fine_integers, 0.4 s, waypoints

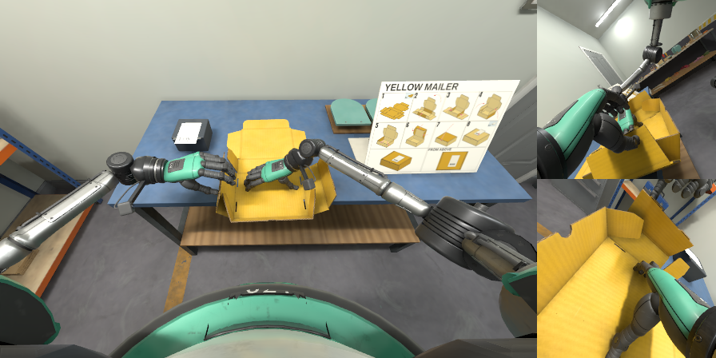R 449 -16 -4, 2 2 -100, 0 100 2, 96, tips 15 -37 105, 22 130 107, 4 132 107, -12 131 105, -31 125 84. L 373 119 140, 5 -67 -74, -5 74 -67, 55, tips 16 -13 125, 21 -82 125, 4 -82 126, -12 -83 122, -28 -85 109. Base. Head -1 52. Camera 95 -1 564, 58 -1 -82, -1 -100 0
44938,-1552,-374,-3,31260,358,9600,1489,-3720,10503,2151,12966,10709,377,13198,10748,-1248,13087,10463,-3082,12483,8354,37321,11853,14041,-963,29049,-11267,5467,1556,-1258,12460,2097,-8226,12539,409,-8222,12569,-1245,-8292,12165,-2779,-8500,10935,0,0,0,-105,9026

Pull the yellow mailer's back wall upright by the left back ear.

44868,-1765,-1797,-57,31384,214,9600,1175,-3234,10996,2168,12961,10711,277,11997,11348,-1243,13099,10455,-3115,12537,8302,39590,15848,14285,-1060,30298,-7659,5600,1522,-1107,12444,2065,-8218,12502,410,-8239,12573,-1250,-8315,12159,-2774,-8486,10937,3,0,-2,-106,9024
